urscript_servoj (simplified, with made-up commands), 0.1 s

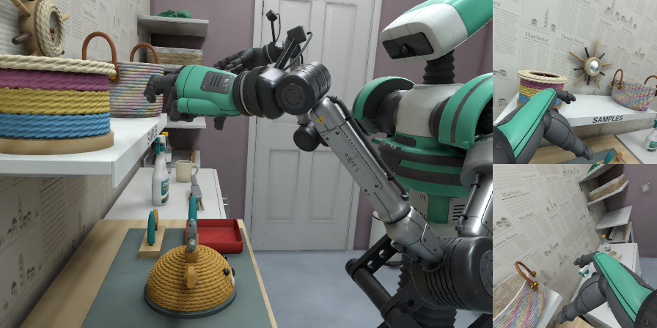R joints 48 53 5 127 27 -103 105, 490 -388 500, 87 21 -45, 25 -97 3, 96, tips 15 -11 123, 23 102 125, 6 105 125, -10 40 67, -21 39 60. L joints 41 31 0 106 69 -62 31, 580 178 404, 28 -82 -50, -91 -6 -42, 96, tips 15 11 123, 23 -102 125, 6 -105 125, -10 -40 66, -22 -39 59. Torso joints 292. Base. Camera 560 782 443, -13 -97 -21, -99 12 5
right: servoj([0.8411, 0.9302, 0.0811, 2.2223, 0.4722, -1.8040, 1.8247])
right: rq_move(0)
right: set_thumb([0.015, -0.011, 0.123])
right: set_index([0.023, 0.102, 0.125])
right: set_middle([0.006, 0.105, 0.125])
right: set_ring([-0.010, 0.040, 0.067])
right: set_little([-0.021, 0.039, 0.060])
left: servoj([0.7200, 0.5414, -0.0015, 1.8429, 1.2099, -1.0893, 0.5458])
left: rq_move(0)
left: set_thumb([0.015, 0.011, 0.123])
left: set_index([0.023, -0.102, 0.125])
left: set_middle([0.006, -0.105, 0.125])
left: set_ring([-0.010, -0.040, 0.066])
left: set_little([-0.022, -0.039, 0.059])
set_torso([0.292])
set_base([0.000, 0.000, 0.0000])

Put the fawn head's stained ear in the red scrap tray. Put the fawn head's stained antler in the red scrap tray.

right: servoj([0.7572, 0.8998, 0.0963, 2.2618, 0.4979, -1.7491, 1.7896])
right: rq_move(52)
right: set_thumb([0.015, 0.001, 0.124])
right: set_index([0.024, 0.090, 0.125])
right: set_middle([0.006, 0.093, 0.125])
right: set_ring([-0.010, 0.040, 0.066])
left: servoj([0.7167, 0.5622, -0.0274, 1.8614, 1.1661, -1.1072, 0.5613])
left: rq_move(52)
left: set_thumb([0.015, -0.001, 0.124])
left: set_index([0.024, -0.090, 0.125])
left: set_middle([0.006, -0.093, 0.125])
left: set_ring([-0.010, -0.040, 0.067])
left: set_little([-0.021, -0.039, 0.059])
